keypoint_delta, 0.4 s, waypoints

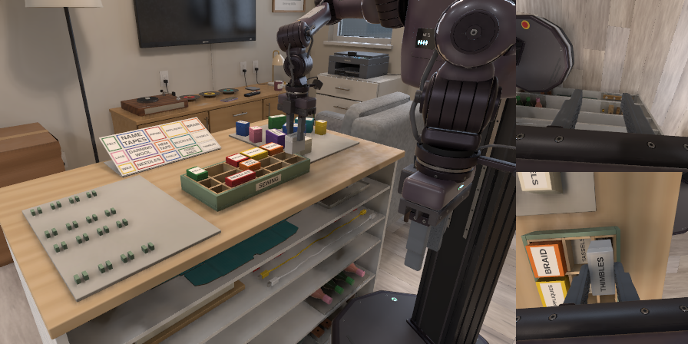R 113 342 1030, 0 100 0, 70 0 -72, 30. L 229 299 400, 0 100 0, -72 0 -69, 51. Base. Camera 467, 0 41 91, 100 0 0

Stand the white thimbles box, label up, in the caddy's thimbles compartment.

R500512492504500498497501503 L500500500 B500500500
